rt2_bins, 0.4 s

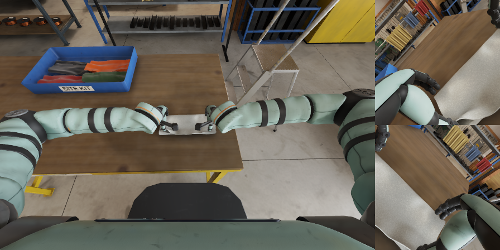R 423 -88 50, 1 4 -100, 100 4 1, 61, tips 13 3 104, 17 76 106, 3 76 105. L 422 95 51, 2 -5 -100, -100 1 -2, 60, tips 13 -3 105, 18 -75 105, 4 -75 105. Base. Head 0 55. Camera 99 0 558, 52 0 -86, 0 -100 0

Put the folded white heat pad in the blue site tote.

0 126 128 123 128 128 128 63 128 128 128 128 128 128 128 128 128 128 128 124 128 128 128 65 128 128 128 128 128 128 128 128 128 128 128 128 128 128
